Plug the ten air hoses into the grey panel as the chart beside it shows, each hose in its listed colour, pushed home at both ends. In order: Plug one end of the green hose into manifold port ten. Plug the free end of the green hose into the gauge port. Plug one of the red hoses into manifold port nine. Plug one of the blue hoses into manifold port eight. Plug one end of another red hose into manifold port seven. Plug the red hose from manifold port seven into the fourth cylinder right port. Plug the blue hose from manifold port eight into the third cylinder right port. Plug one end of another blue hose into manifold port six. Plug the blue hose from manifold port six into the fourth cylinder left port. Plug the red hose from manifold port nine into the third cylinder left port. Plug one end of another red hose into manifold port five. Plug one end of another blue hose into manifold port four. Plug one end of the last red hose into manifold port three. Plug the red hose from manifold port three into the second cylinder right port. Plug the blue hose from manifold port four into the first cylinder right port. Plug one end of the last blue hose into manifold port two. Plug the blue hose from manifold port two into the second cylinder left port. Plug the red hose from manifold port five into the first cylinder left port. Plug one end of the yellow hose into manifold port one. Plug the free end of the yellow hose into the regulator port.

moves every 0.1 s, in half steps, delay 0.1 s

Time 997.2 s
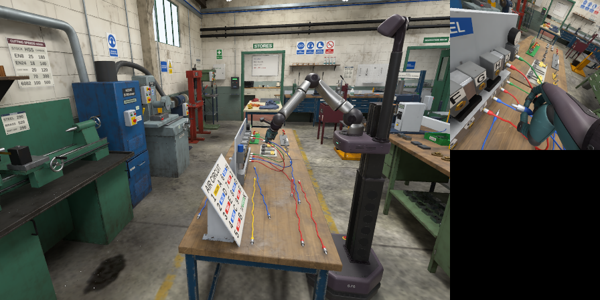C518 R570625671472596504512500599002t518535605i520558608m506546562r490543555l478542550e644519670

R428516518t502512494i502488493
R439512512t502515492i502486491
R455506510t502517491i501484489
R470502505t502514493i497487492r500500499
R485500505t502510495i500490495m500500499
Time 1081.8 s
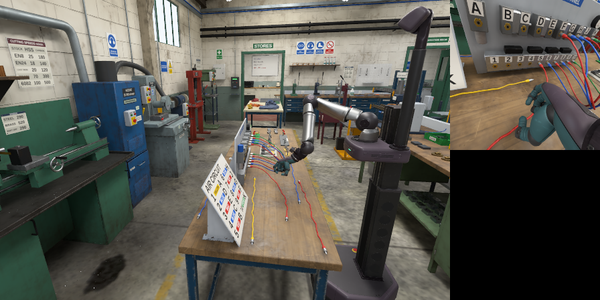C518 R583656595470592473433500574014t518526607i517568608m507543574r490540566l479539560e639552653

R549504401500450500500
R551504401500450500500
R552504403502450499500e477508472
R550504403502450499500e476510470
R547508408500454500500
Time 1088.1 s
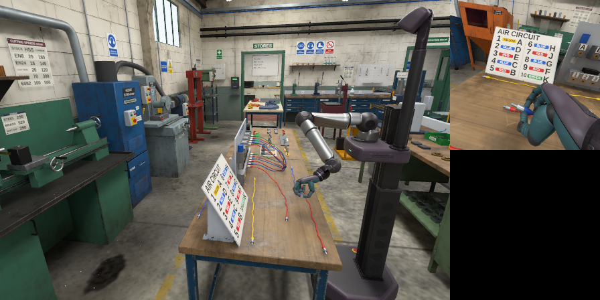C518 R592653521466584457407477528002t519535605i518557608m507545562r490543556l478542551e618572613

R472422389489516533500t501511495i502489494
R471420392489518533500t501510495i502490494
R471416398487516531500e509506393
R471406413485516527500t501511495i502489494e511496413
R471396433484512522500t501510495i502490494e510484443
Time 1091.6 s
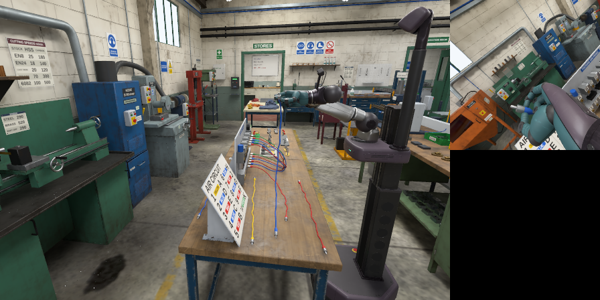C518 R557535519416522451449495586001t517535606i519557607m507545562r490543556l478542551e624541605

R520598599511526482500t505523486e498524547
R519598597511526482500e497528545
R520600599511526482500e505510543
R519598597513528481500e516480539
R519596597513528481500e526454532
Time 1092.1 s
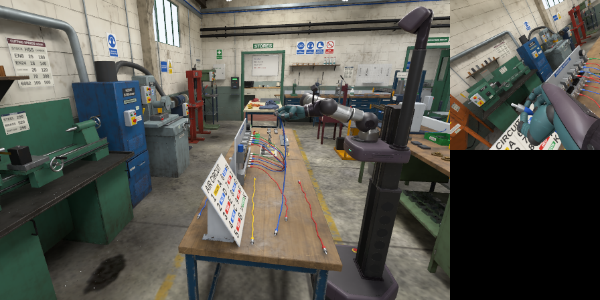C518 R560556539412536469465493593001t518535606i519557607m507545562r490543556l478542551e623546616

R520596599513528481500e532440524
R518598599511526480500e535436519
R516596600508524479500e537434512
R516596600505524475500e538436507
R516594600504524472500e530456510
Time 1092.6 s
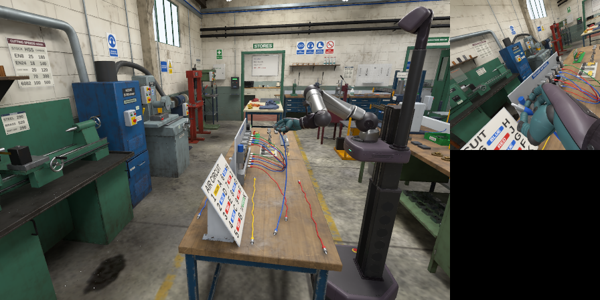C518 R563575558413547487480489597001t519535606i519557607m507545562r490543556l478542551e630534621

R516594600501522470500e517486522
R516594600501522470500e505514536
R512578582501518475500
R509548551
Rt503520488i504482488
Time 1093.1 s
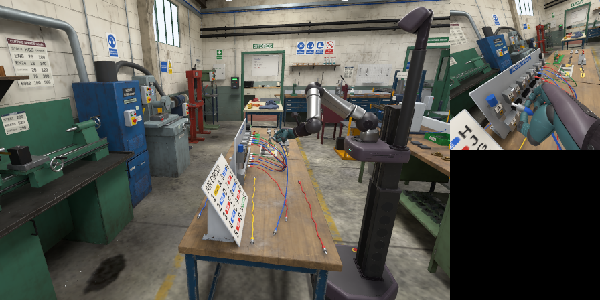C518 R566596579423563501493490599001t519535606i519557607m507545562r490543556l478542551e633531627

Rt502517491i503485491r500500499l500501500
Rt501512494i502489494m500500499r500501498l500501499
Rt501510495i501491495r500500499
R502502508501502498500i502491495
R506528534501506491500m500500501l500500501
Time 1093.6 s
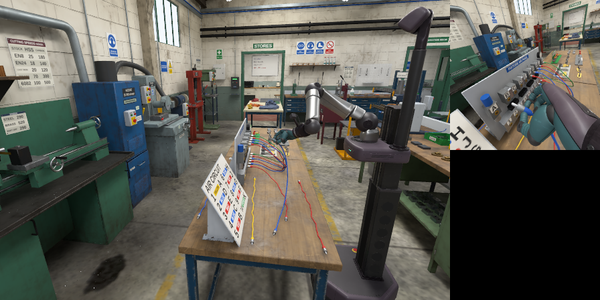C518 R567598581425566503495490599002t519534606i518557607m507545562r490544555l478543550e633532628

R509560564500514481500
R510586587499518475500
R508596596498520473500e495546545
R503600593496518474500e496552547
R499604592494516473500e498554547
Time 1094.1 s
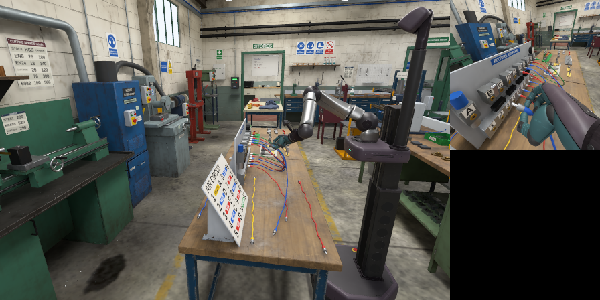C518 R568613595435576510504490599002t519534606i519557607m507545563r490543555l477543551e633537633

R491608588490516474500e497560545
R487610588490514474500t502512494i502489494r500500501l501499500e498562542
R482612585489514476500t502514492i502487492e497568539
R482612585489514476500t502516491i502484490
R480610584487512479500t502519489i501482488
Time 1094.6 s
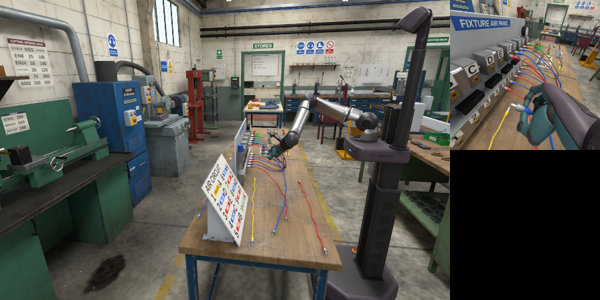C518 R566636613452587511513495599002t519535606i521557608m507545563r490543556l478542551e632549642

R476606580487512479500t503521487i503481486
R466598575491510484500t503523486i504479485
R457588565494506487500
R445574554
R440558543e485560486
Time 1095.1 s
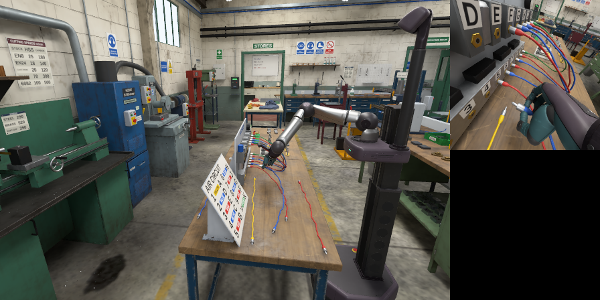C518 R559658629464593508520500598001t519535606i519557607m507545563r490543556l478542551e631563646

R441538533500500500500
R448522522
R460510512
R473504506
R486500502t502518489i504482488r500500499
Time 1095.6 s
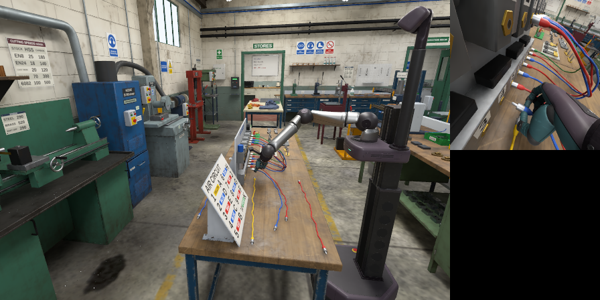C518 R548665635465594507520500598001t519535606i519557607m507545563r490543556l478542551e628573642

Rt501514492i503486491m500500498r500501498l500501499
Rt501510495i502490494
Rt500509495i502490495m500500499
Rt500510495m500500501r500500501l500500501
hold
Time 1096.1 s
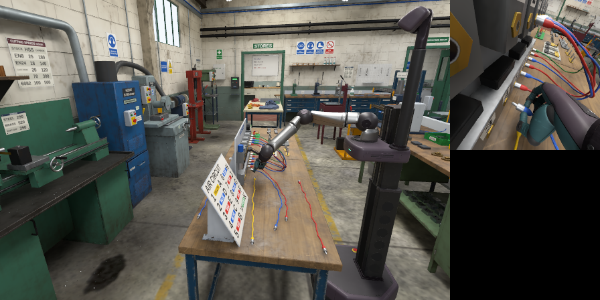C518 R546665635465593508520500598002t519534606i519557607m507545561r490544554l478543550e627573641

R500498500500496500500
R496498501500490500500
R490498503500484500500
R487498504500482500500
R487498504498486501500
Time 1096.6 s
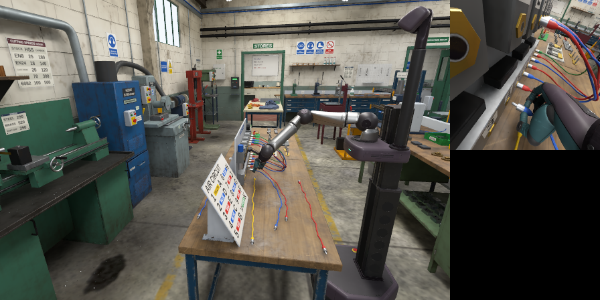C518 R545665635465593506515500599002t519534606i519557608m507546562r490544556l477542551e628573642

R489496504499492502500
R490494503499496504500
R490490501500498508500
R492490500501500510500
R494488500501500510500i502490494r500499500
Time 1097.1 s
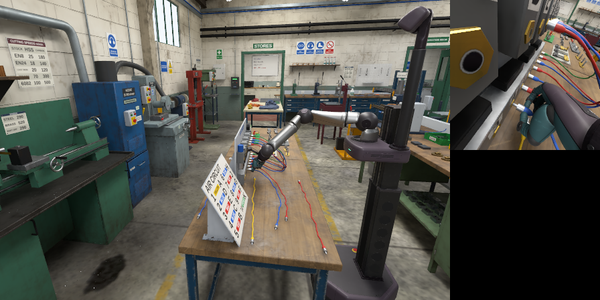C518 R543665636463593503510500600002t519534606i519557608m507546562r490544556l477542551e628573642

R494490500t501513493i503487492l501499500
Rt501515492i503485491
Rt502517490i504483489
Rt502519489i504481487
Rt503521487i505479485
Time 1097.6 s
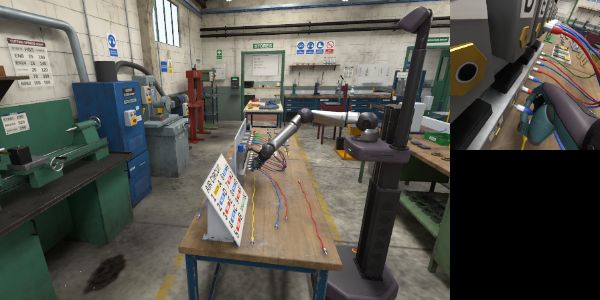C518 R542664636459591504510500600001t518535605i518557608m507546562r490543556l478542551e628572643

Rt503522486i505479484
hold
Rt503523485i505478483
R496496499501502502500i506477482
R493498498501502504500
R487498498501504504500
R480496498
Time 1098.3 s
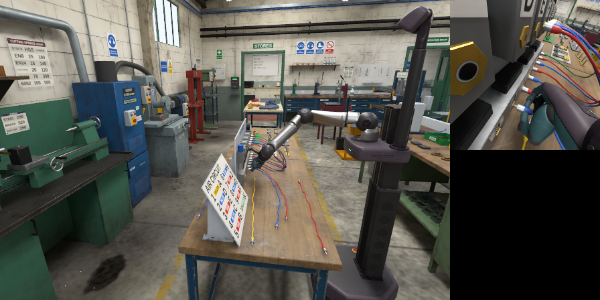C518 R542664636458591505511500599001t518535605i518558608m507546562r490543556l478541551e628572642

R479494498
R475492499
R473492500
R472492498
R479490498t504523484
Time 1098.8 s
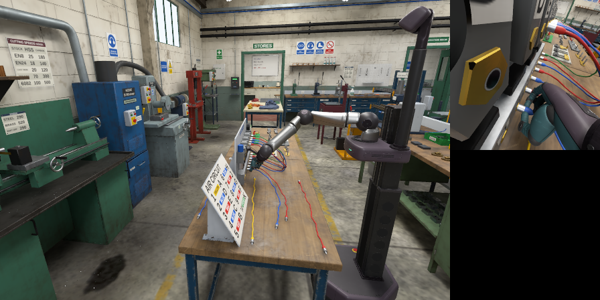C518 R539664636458591505513500599001t517536605i518558607m507546562r490543556l478541551e627574640

hold
hold
R480490498
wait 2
R487492498
R496494499
R504496499
R510498499
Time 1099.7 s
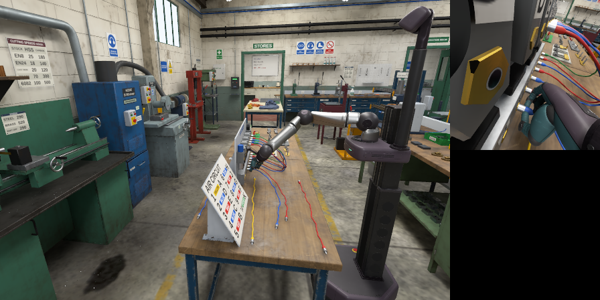C518 R539664636458591505513500599001t517536605i518558608m507546562r490543556l478541551e627574640

R510498499
hold
hold
hold
R504498499t501513493i503487493
R502498499t499500500i500499500
